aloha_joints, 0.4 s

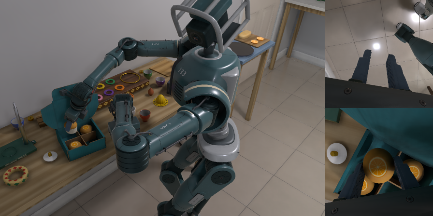R joints 90 1 -107 65 -106 70 -97, 590 15 110, 38 -8 -92, -22 -98 0, 51. L joints 97 52 -103 133 88 -83 16, 325 177 152, 0 2 -100, -90 -44 -1, 28. Torso joints 408. Base. Camera 167 1033 980, 2 -80 -59, -100 -5 4
[1.691, 0.914, -1.795, 2.316, 1.535, -1.444, 0.277, 0.25, 1.574, 0.017, -1.871, 1.128, -1.845, 1.223, -1.700, 0.46, 0.408, 0.000, 0.000, 0.000]

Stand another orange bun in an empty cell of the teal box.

[1.691, 0.914, -1.795, 2.316, 1.535, -1.444, 0.277, 0.25, 1.490, -0.033, -1.896, 0.974, -1.866, 1.148, -1.768, 0.45, 0.408, 0.000, 0.000, 0.000]
